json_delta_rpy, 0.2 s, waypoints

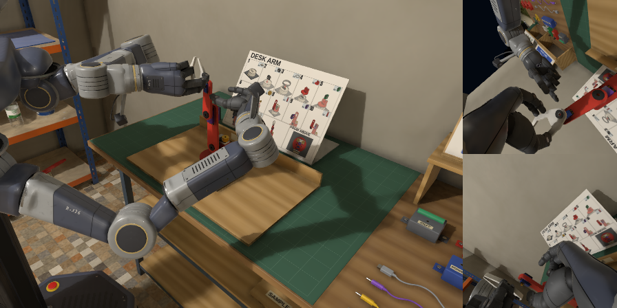R 578 2 310, -60 80 0, 80 60 0, 32, tips 15 14 124, 15 79 125, 6 43 74, -10 40 66, -22 39 60. L 508 26 349, 71 70 -2, -70 71 3, 35, tips 15 -21 125, 24 -70 126, 6 -73 125, -10 -43 56, -22 -41 51. Base. Camera 443 -799 657, 16 82 -55, 98 -18 3

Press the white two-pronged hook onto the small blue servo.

{"right": {"position": {"x": -4.0, "y": 4.1, "z": 0.4}, "rotation": {"roll": 0.0, "pitch": -0.1, "yaw": -0.3}, "thumb": {"thumb_x": 0.8, "thumb_y": -0.9, "thumb_z": 0.4}, "index": {"index_x": -0.6, "index_y": -0.1, "index_z": -0.3}, "middle": {"middle_x": 1.0, "middle_y": 0.0, "middle_z": -0.4}, "ring": {"ring_x": 0.7, "ring_y": 0.1, "ring_z": 0.0}, "little": {"little_x": 1.1, "little_y": 0.1, "little_z": 0.0}}, "left": {"position": {"x": 0.4, "y": 1.4, "z": -0.5}, "rotation": {"roll": 0.2, "pitch": -0.3, "yaw": -1.1}, "grip": 0.22, "thumb": {"thumb_x": 1.1, "thumb_y": -12.3, "thumb_z": -1.7}, "index": {"index_x": -1.6, "index_y": 7.1, "index_z": -1.5}, "middle": {"middle_x": -0.6, "middle_y": 4.1, "middle_z": -0.6}, "ring": {"ring_x": -0.2, "ring_y": -0.3, "ring_z": -0.2}, "little": {"little_x": 0.8, "little_y": 0.8, "little_z": 0.5}}, "base": {"forward": -0.1, "left": 0.3, "turn_left": -0.1}}
